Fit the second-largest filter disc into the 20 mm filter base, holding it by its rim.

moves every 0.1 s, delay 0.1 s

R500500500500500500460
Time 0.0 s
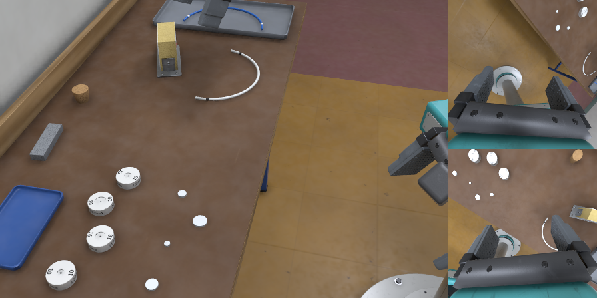C542 R487599443465592482451498587094 L553597326461590518474470592094

R499502495500500500460
R498505487500499499460
R495509476500498498460
R493513466500497497500
R492517459500497496500
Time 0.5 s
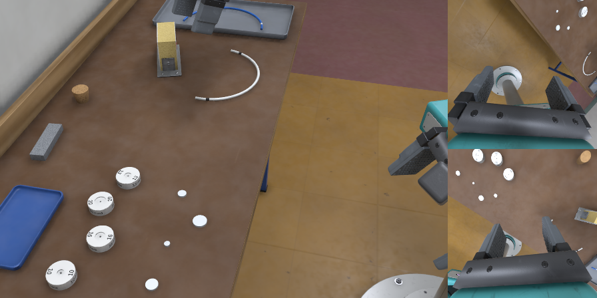C542 R485602434468593481448500586057 L553597327462590518474470592094

R492518455500498496500
R492519453501499496500
R491520453501500495500
R491520454501500496500
R491521454501501496500
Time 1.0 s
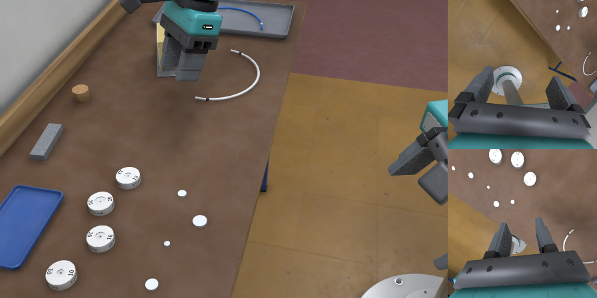C542 R481613409476595482447503585044 L553597327462590518474470592094

R491521453502502497500
R491522455502502497500
R492522455502503497500
R491524456502503498500
R491524455501503499500
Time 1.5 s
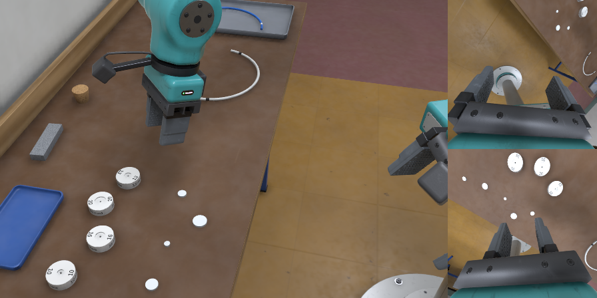C542 R476625384481597487451502587044 L553597326462590518474470592094

R491526456501503499500
R491526456501504500500
R491527458501504500500
R491530459501503501500
R492531462501502501500
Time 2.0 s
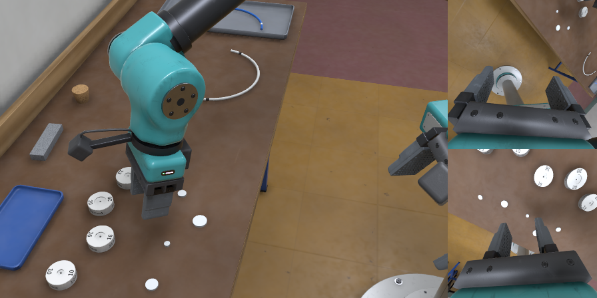C542 R472639361481598490457501590044 L553597327462590518474470592094

R493531466500501501500
R494529473
R495525480499500502500
R497519486
R498511493
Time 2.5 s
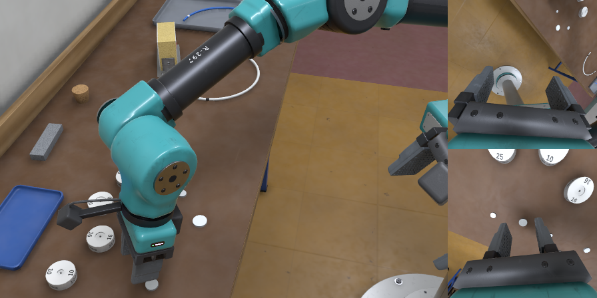C542 R469654348479597490458500591044 L553597327462590518474470592094

R499505497
hold
hold
R500501501500500500488
R500504501
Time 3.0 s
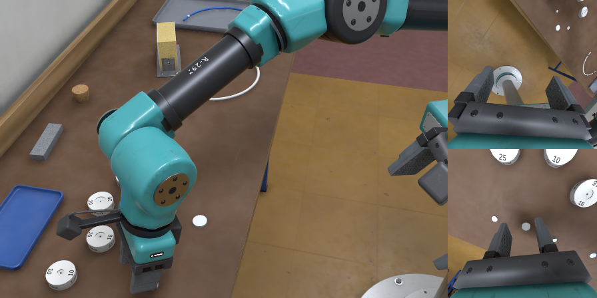C542 R469655347479597490458500591038 L553597326462590518474470592094

R500508501
R500513502
R499517502
R499516501
R500513500
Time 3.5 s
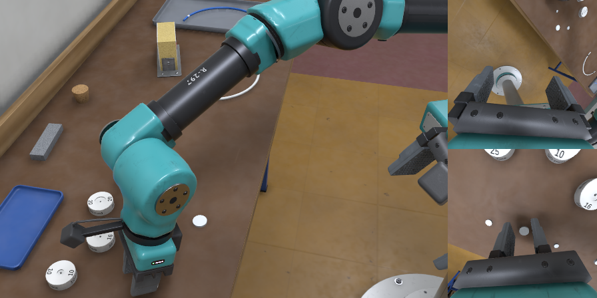C542 R469662347479597490458500591032 L553597326462590518474470592094

R500509500
R500507500
hold
hold
hold
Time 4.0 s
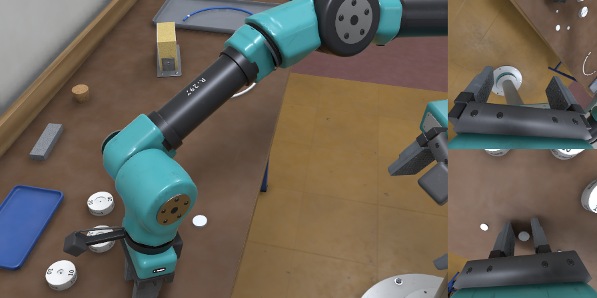C542 R469665348479597490458500591032 L553597327462590518474470592094

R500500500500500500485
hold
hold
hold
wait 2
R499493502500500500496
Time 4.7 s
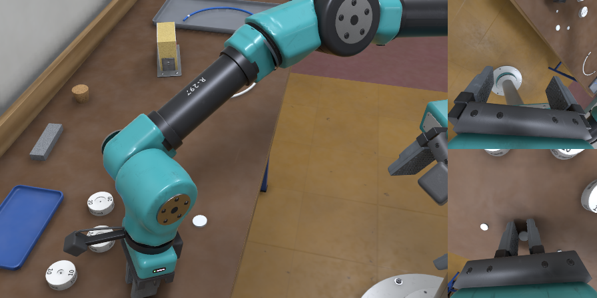C542 R469665348479597490458500591019 L553597327462590518474470592094

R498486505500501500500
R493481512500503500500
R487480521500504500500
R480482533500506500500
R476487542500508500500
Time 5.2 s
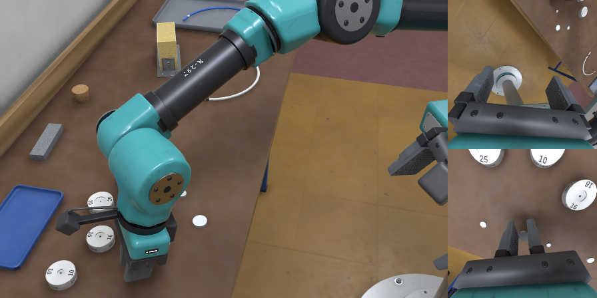C542 R464657354478597491462500592020 L553597326461590518474470592094

R474492546500509500500
R473497546500509500500
R474501543501507500500
R476504539501506500500
R479506534500504500500
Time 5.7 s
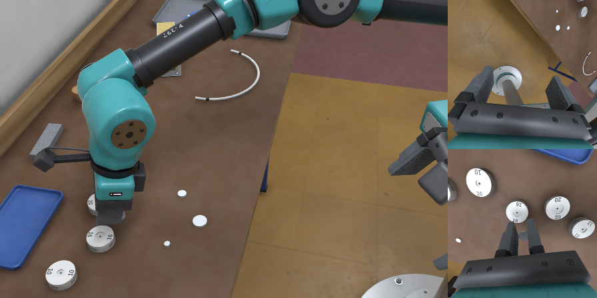C542 R450654378477597495476500597019 L553597326461590518474470592094

R483507527500503500500
R488506518
R492505512
R495503507
hold
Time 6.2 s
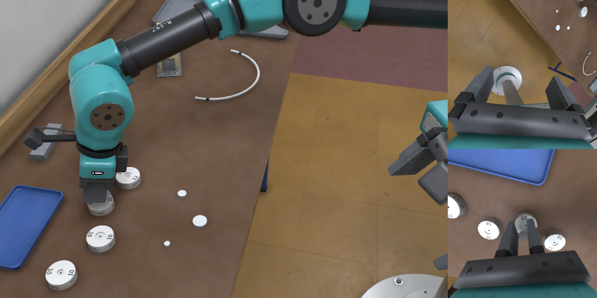C542 R443657389477597495480500598019 L553597327461590518474470592094

hold
hold
R497501499499500505500
R495503499498500510500
R495503499497500512500
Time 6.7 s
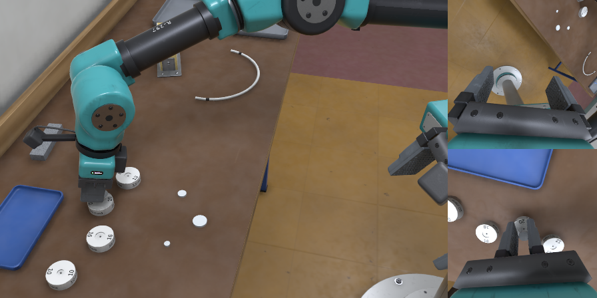C542 R442658389470595494480500598019 L553597327462590518474470592094

R496504498498500511500
R498503499499500506500
R500503500
R500502501
R501502500
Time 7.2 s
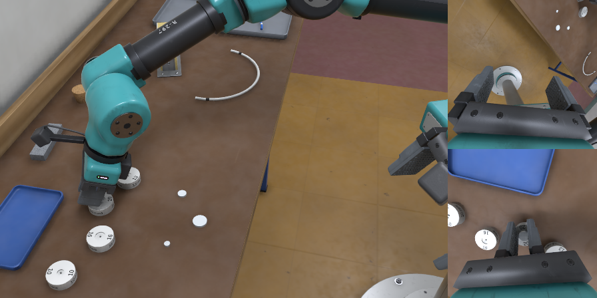C542 R441660389461592492480500598019 L553597327462590518474470592094

R501501500500500499500
R501501500500500497500
R500502500501500494500
R500503500502500492500
R499503500502500491500
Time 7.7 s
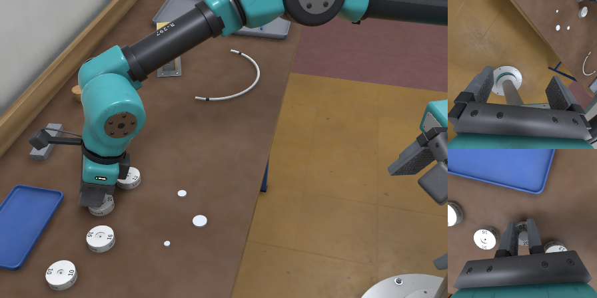C542 R441661389469595493480500598019 L553597326462590518474470592094

R499503500502500491500
R500502500501500494500
hold
hold
hold
R499500500500500500510
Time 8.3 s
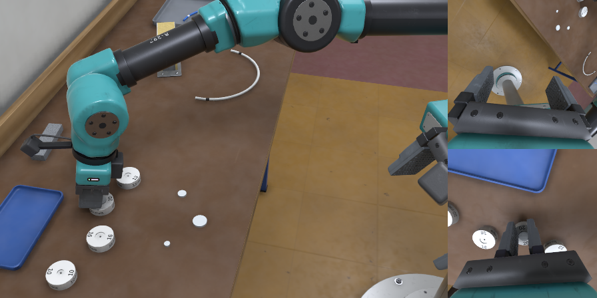C542 R441661389477597495480500598019 L553597327462590518474470592094

R500500500500500500505
hold
hold
R499496499
R500490500
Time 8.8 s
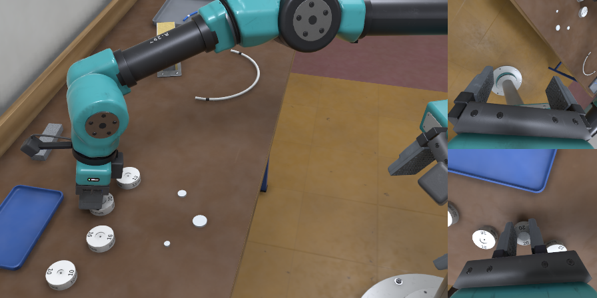C542 R441661389477597495480500598024 L553597327462590518474470592094

R501481500500500500526
R503473501
R505469501
R506469502
R506475501
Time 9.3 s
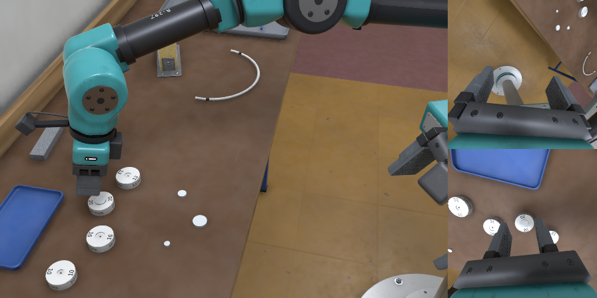C542 R443647389477597495480500598050 L553597326462590518474470592094

R506481501
R505488501
hold
hold
hold
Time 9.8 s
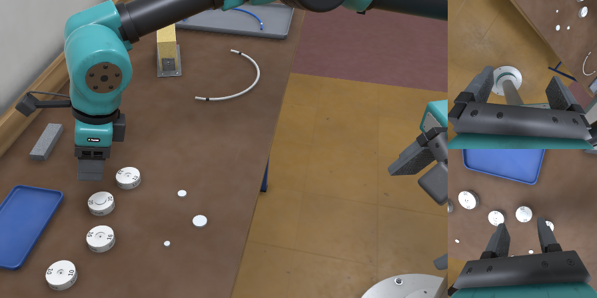C542 R445641390477597495480500598050 L553597326462590518474470592094

hold
hold
hold
hold
hold
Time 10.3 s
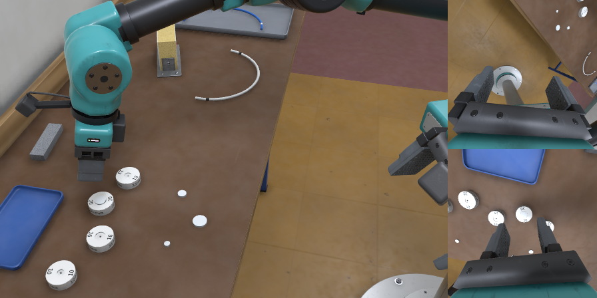C542 R445641390477597495480500598050 L553597327462590518474470592094

hold
hold
hold
hold
hold
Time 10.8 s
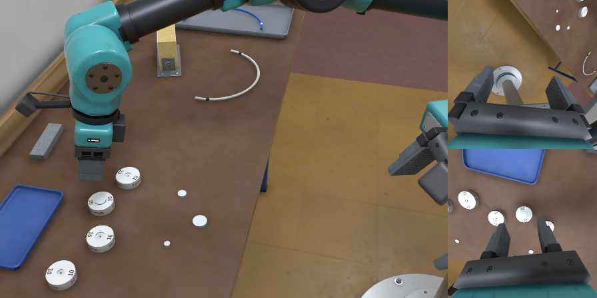C542 R445641390477597495480500598050 L553597327462590518474470592094

done
